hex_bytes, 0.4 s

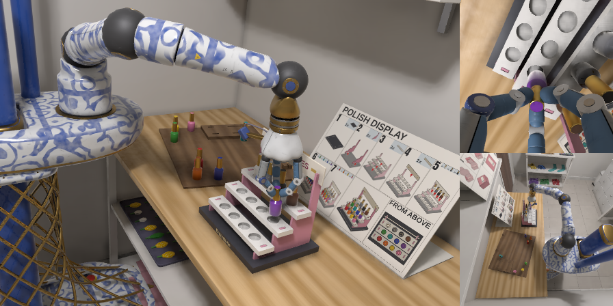R 149 462 816, 6 100 4, 86 -7 51, 10, tips 0 -12 145, 11 7 145, -11 7 145. Base. Camera 626, 4 42 90, 100 -10 0

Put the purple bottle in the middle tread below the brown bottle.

7FD7E486B800800800EAD8007F480C8057F4806800800800800800800
